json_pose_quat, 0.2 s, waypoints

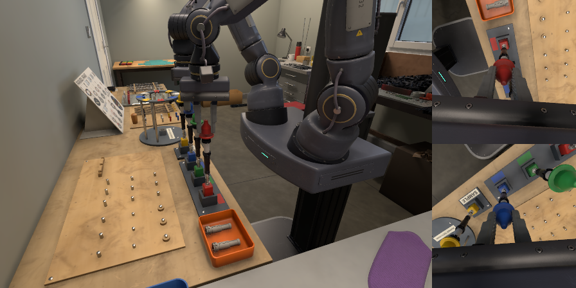R 376 -104 1005, 0 0 -100, 48 88 0, 24. L 377 93 1005, 0 0 -100, 94 -33 0, 24. Base. Camera 531 612 1230, -29 -84 -45, -94 33 0
{"right": {"position": [0.376, -0.104, 1.005], "rotation": [0.002, -0.248, -0.969, 0.000], "gripper": 0.024}, "left": {"position": [0.377, 0.093, 1.005], "rotation": [0.002, -0.815, -0.580, 0.000], "gripper": 0.024}, "base": [0.000, 0.000, 0.000]}

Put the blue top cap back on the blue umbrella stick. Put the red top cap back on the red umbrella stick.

{"right": {"position": [0.376, -0.103, 1.005], "rotation": [0.002, -0.577, -0.817, 0.000], "gripper": 0.018}, "left": {"position": [0.378, 0.094, 1.004], "rotation": [0.002, -0.966, -0.258, 0.000], "gripper": 0.018}, "base": [0.001, 0.000, 0.000]}
